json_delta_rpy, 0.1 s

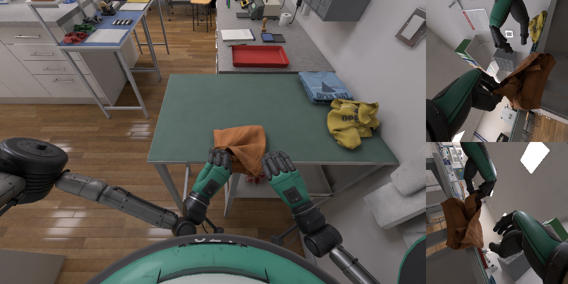R 345 -173 959, 94 5 -33, 23 62 75, 28, tips 15 25 124, 21 68 125, 4 68 125, -12 68 122, -28 69 110. L 364 -21 957, 94 -6 -33, -20 68 -71, 0, tips 16 -43 122, 22 -59 126, 4 -56 124, -12 -51 122, -28 -53 109. Base. Head 0 52. Camera 86 0 1416, 60 0 -80, 0 -100 0

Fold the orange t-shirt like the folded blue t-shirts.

{"right": {"position": {"x": -5.7, "y": -3.7, "z": 0.3}, "grip": 0.52, "thumb": {"thumb_x": -0.1, "thumb_y": -1.0, "thumb_z": 0.3}, "index": {"index_x": 0.0, "index_y": 1.3, "index_z": 0.1}, "middle": {"middle_x": 0.0, "middle_y": 2.8, "middle_z": 0.2}, "ring": {"ring_x": 0.0, "ring_y": 3.9, "ring_z": 0.0}, "little": {"little_x": 0.9, "little_y": 1.8, "little_z": 0.1}}}
